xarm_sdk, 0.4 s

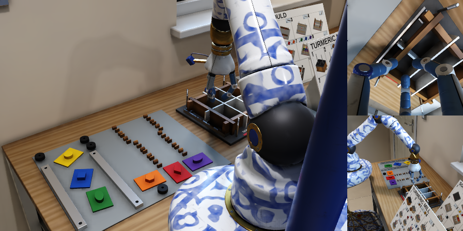R 435 -340 113, 2 0 -100, 10 -100 0, 31, tips 0 -24 146, 20 12 146, -20 12 146. Base. Camera -131 470 662, 57 -62 -54, -73 -68 1
arm.set_servo_cartesian([434.5, -339.6, 113.0, 179.9, -1.1, 5.5])
arm.set_gripper_position(183)
arm.move_thumb(0.0, -23.7, 146.4)
arm.move_index(19.5, 12.0, 146.5)
arm.move_middle(-19.8, 12.2, 146.4)
base.move(0.0, 0.0, 0.0)

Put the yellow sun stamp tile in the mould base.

arm.set_servo_cartesian([478.2, -243.0, 113.2, 179.7, -1.0, 28.4])
arm.set_gripper_position(193)
arm.move_thumb(0.0, -24.1, 146.3)
arm.move_index(21.0, 11.8, 146.4)
arm.move_middle(-21.0, 12.4, 146.3)
